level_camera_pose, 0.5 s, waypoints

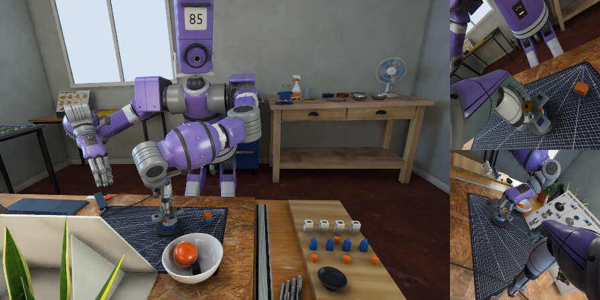R -408 308 711, -1 100 0, 63 1 -77, 96, tips 15 -12 123, 21 106 124, 4 106 125, -13 107 122. L -195 388 638, -1 100 1, 20 1 -98, 20, tips 16 -27 124, 24 -63 125, 7 -62 125, -10 -42 56. Base. Camera 479, -1 32 95, 100 4 0
R398577428499600500563501423096t500500500i500500500m500500500r500500500 L451597409499600501520501402020t500500500i500500500m500500500r500500500 B500500500

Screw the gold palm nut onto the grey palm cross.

R398577428500600500563500423096 L451597409500600499435500424006t499490498i499508498m500505498r500499499
